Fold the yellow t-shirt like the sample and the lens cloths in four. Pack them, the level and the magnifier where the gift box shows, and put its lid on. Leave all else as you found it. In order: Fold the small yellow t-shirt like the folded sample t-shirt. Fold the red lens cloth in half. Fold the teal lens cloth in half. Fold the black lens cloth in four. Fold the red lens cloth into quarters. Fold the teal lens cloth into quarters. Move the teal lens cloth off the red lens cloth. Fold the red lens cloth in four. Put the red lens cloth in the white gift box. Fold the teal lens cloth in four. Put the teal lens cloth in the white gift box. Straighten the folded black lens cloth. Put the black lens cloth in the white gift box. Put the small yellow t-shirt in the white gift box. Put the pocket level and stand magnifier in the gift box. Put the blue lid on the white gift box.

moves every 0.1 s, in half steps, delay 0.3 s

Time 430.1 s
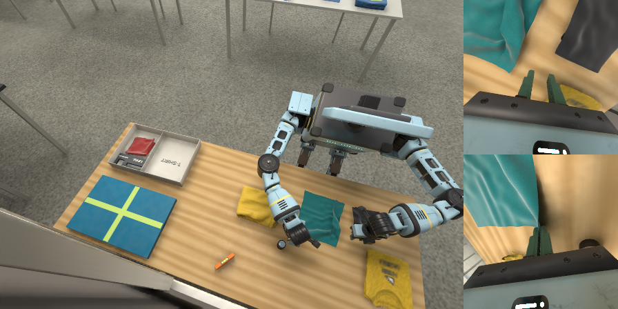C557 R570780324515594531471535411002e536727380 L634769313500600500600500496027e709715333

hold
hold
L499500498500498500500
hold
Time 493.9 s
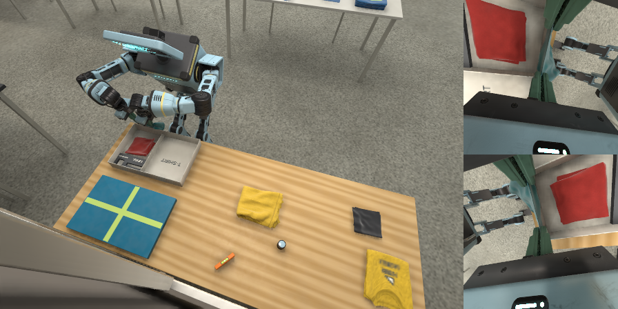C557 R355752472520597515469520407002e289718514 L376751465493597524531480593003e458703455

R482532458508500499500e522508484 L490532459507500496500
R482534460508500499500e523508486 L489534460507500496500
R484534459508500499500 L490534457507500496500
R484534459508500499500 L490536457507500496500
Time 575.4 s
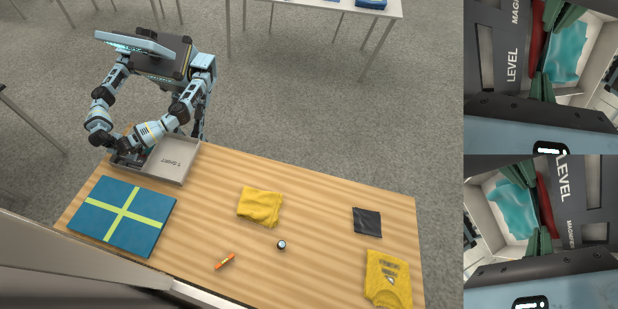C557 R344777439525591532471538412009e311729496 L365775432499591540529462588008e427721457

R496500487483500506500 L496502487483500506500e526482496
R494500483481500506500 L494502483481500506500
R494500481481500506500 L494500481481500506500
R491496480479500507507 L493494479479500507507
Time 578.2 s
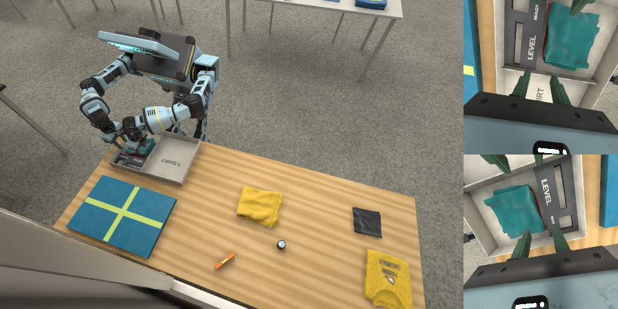C557 R346760433513599496468501405040e300718501 L372759425488599504532500595039e450704453

B499515500
B498516500
B498517500
B498518500
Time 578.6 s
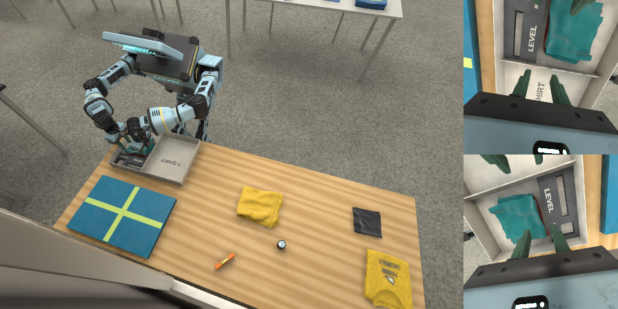C557 R350760432513599496468501405040e304718501 L377759424488599504532500595039e454704452

B499519500
B499520500
B498522500
B498523500
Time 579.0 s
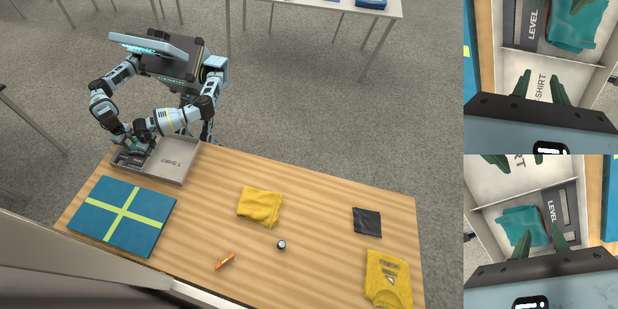C557 R358759431513599496468500405040e311718499 L384758422488599504532500595039e461704451

B498523500
B498524500
B497525499
B497526499
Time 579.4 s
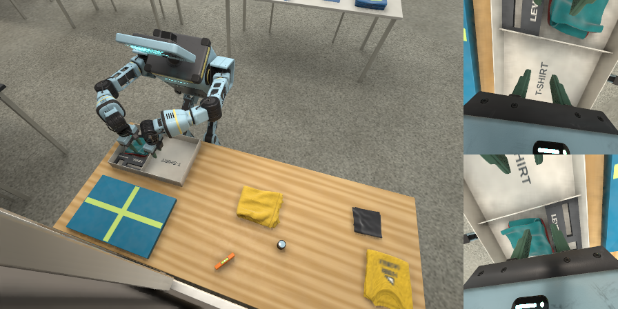C557 R369759428513599496468500405040e323718496 L395758419487599504532500595039e473704448

B497527500
B498528500
B498529500
B497530500
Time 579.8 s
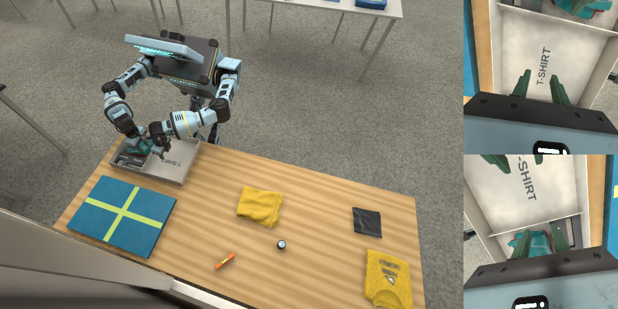C557 R380759426513599496468500405040e334718494 L406758417487599504532500595039e484704445

B497530500
B497531500
B497532500
B497533500
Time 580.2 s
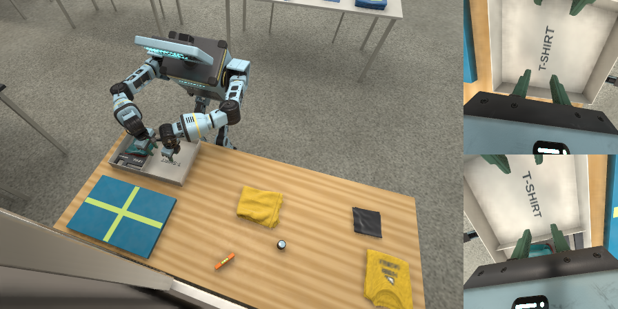C557 R393759423513599496468500405040e347718490 L419758414487599504532500595039e497704442

B497533500
B497534500
B497535500
B497535500
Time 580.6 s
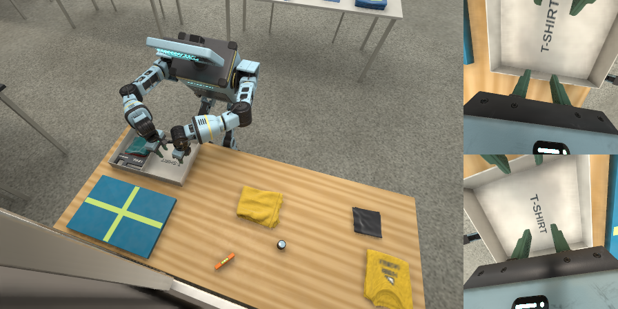C557 R405759420513599496468501405040e357718488 L431759411488599504532500595039e507704440

B497536500
B497537499
B497537499
B496537500
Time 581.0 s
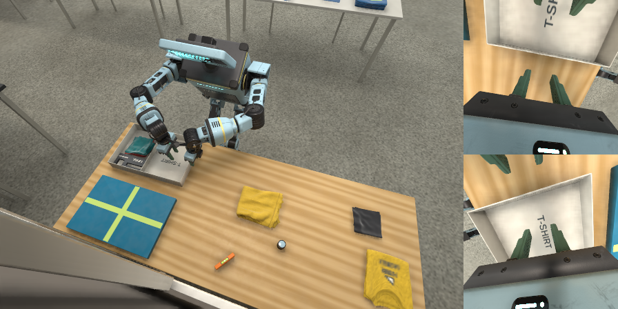C557 R422759415513599496468501405040e376718483 L448758407488599504532500595039e526704435

B496538500
B496538500
B497539500
B497539500
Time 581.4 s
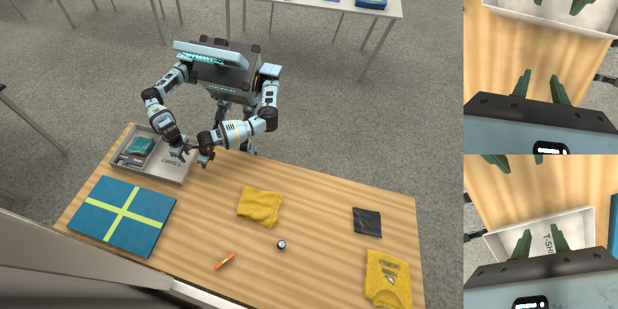C557 R438759412513599496468501405040e392718480 L464758403488599504532500595039e542704431

B497540500
B496540500
B496540500
B496540500
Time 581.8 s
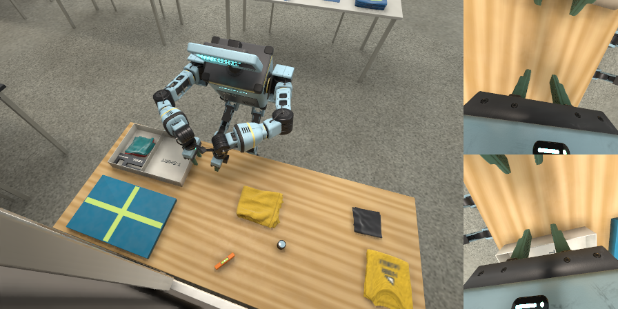C557 R452760408513599496468501405040e405718477 L479759399488599504532500595039e554704428

B496541500
B496541499
B497541499
B497541500
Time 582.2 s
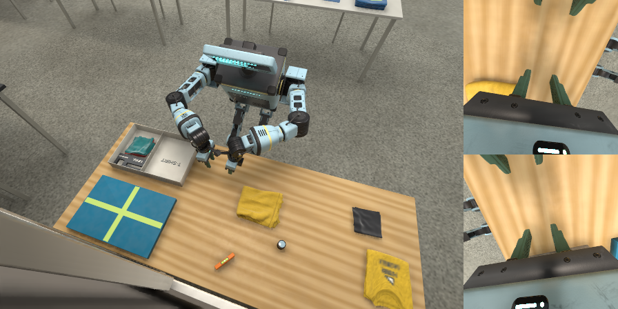C557 R470759404513599496468501405040e422718472 L496758395487599504532500595039e572704424

B496541500
B496541500
B496541500
B496541500
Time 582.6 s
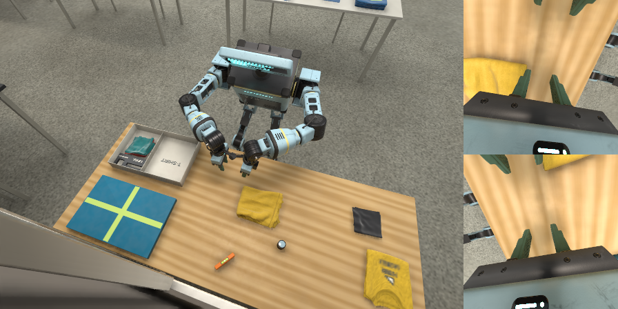C557 R487760399513599496468501405040e440718468 L513759391488599504532500595039e589704419

B496541500
B497541500
B497541500
B496540500
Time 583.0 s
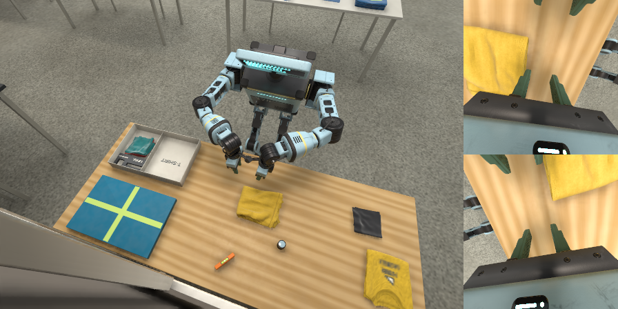C557 R507759395513599496468501405040e462718463 L533759386487599504532500595039e611704414

B496540500
B496540499
B496540499
B496540500
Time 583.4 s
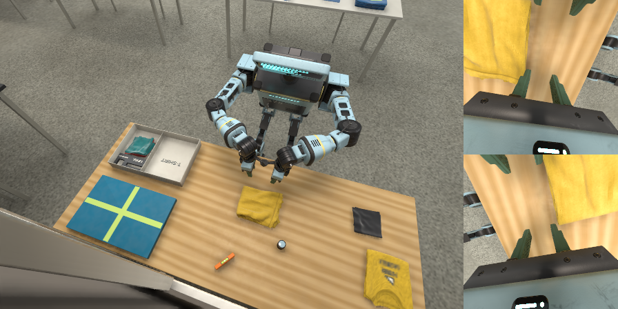C557 R522760391513599496468501405040e475718460 L549759382488599504532500595039e624704411

B497540500
B497539500
R499500498 B497539500
B496538500
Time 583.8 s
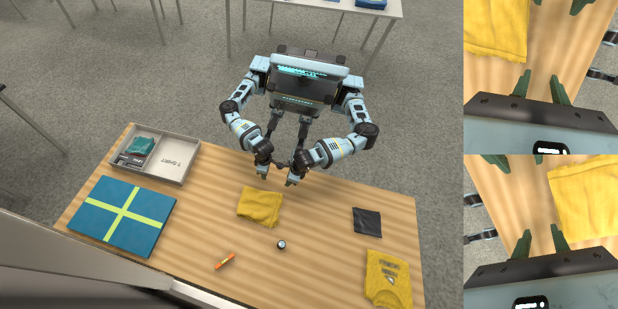C557 R540759387513599496468500405040e492718456 L566758378487599504532500595039e641704407

B496538500
B497538500
B497537500
B497536500
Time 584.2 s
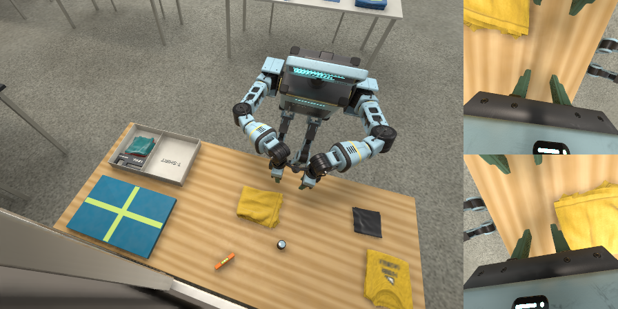C557 R558759382513599496468501405040e513718450 L584758373488599504532500595039e662704402

B497535500
B497535500
B496534499
B497533499
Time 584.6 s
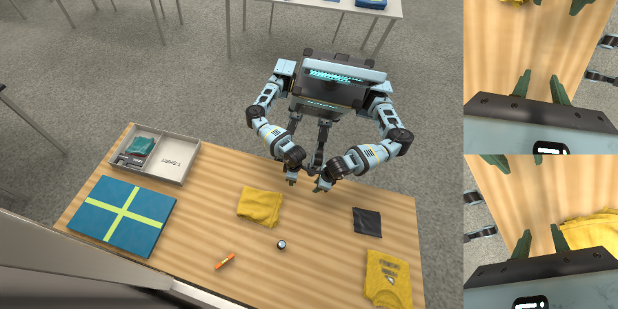C557 R574759378513599496468500405040e528718446 L600758369487599504532500595039e678704398

B497533500
B497533500
B497532500
B497531500
